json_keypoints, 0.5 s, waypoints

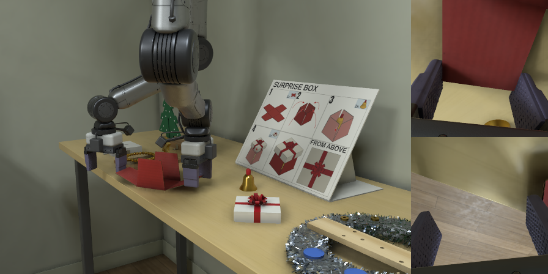R 304 -131 31, 0 -1 -100, -93 36 0, 93. L 27 -21 33, 0 0 -100, -36 -93 0, 74. Base. Camera -48 1082 368, 5 -98 -20, -100 -5 -1
{"right": {"points": [304.9, -129.9, 150.7, 357.3, -151.1, 30.6, 251.6, -110.0, 30.8]}, "left": {"points": [27.1, -21.1, 152.9, 10.1, -65.1, 33.0, 43.7, 22.6, 32.8]}, "base": [0.0, 0.0, 0.000]}

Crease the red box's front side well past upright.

{"right": {"points": [263.2, -113.0, 189.7, 315.7, -134.2, 69.5, 209.5, -92.9, 69.9]}, "left": {"points": [27.3, -21.1, 152.8, 11.0, -63.3, 32.9, 43.2, 20.6, 32.7]}, "base": [0.1, 0.1, 0.000]}
